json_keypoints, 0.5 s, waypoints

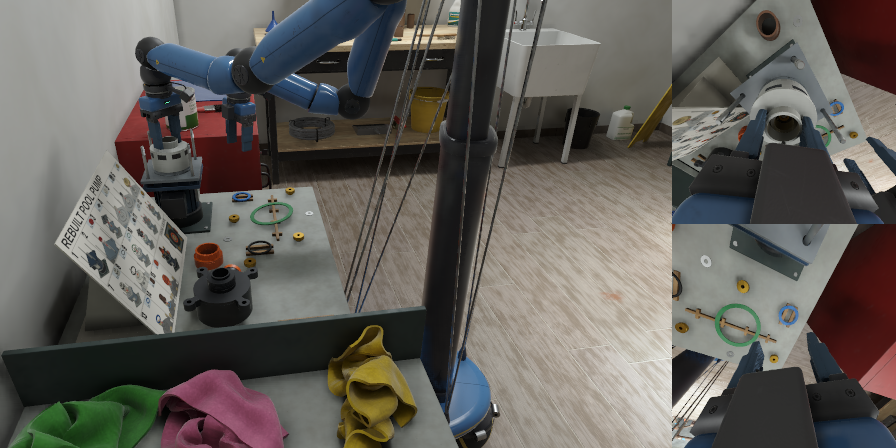R 490 -175 193, 8 2 -100, 78 -63 5, 63. L 641 -45 239, 0 0 -100, -46 -89 1, 49. Base. Camera 49 1148 724, 10 -86 -50, -99 -12 1
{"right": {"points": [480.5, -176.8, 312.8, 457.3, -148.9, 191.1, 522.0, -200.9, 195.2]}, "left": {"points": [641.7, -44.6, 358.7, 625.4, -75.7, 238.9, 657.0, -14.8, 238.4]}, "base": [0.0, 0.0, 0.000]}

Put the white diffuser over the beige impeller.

{"right": {"points": [480.4, -176.7, 313.0, 457.1, -148.8, 191.3, 521.8, -200.8, 195.4]}, "left": {"points": [640.7, -44.0, 349.3, 620.5, -81.7, 229.6, 659.8, -7.4, 229.1]}, "base": [0.1, 0.0, 0.000]}
